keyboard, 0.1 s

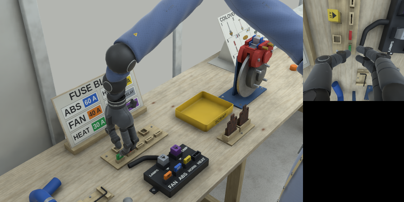R -127 824 950, 1 100 -1, 73 -1 -69, 14, tips 0 -19 176, 15 17 178, -15 17 178. Camera 1688, -1 56 83, 100 3 0

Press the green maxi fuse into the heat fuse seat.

> a2 f1 w2
